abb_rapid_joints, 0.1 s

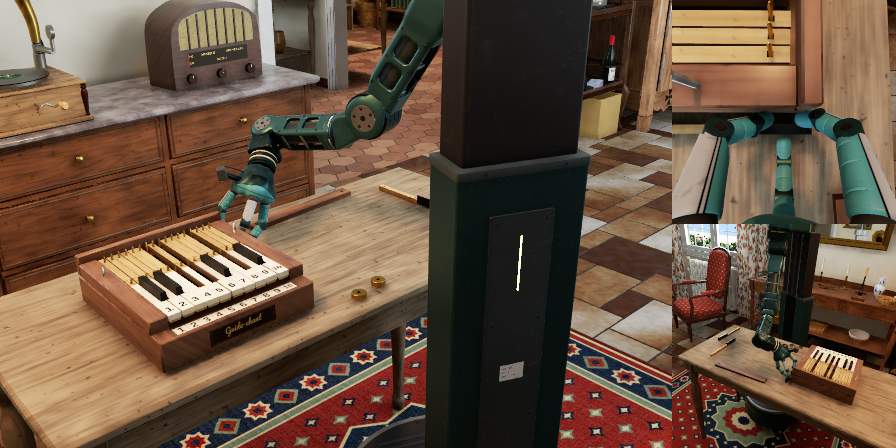R joints -43 24 57 56 -103 42, 278 400 38, -20 46 -86, 97 -6 -25, 30, tips 0 -23 153, 20 12 152, -20 12 152. Torso joints 716. Base. Camera -1139 588 680, 88 -25 -40, -29 -96 -3
MoveAbsJ [-42.9,24.2,57.2,56.3,-102.8,41.7], vmax, fine, tool0;
g_MoveTo 29.5;
Set_thumb [0.0,-22.5,152.6];
Set_index [20.2,11.7,152.0];
Set_middle [-20.2,11.7,152.3];
Set_torso [715.9];
Set_base [0.0,0.0,0.0];

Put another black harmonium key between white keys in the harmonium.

MoveAbsJ [-43.0,24.9,53.7,55.7,-101.0,39.4], vmax, fine, tool0;
g_MoveTo 30.5;
Set_thumb [0.0,-23.8,152.2];
Set_index [20.8,12.0,152.6];
Set_middle [-20.4,11.5,152.2];
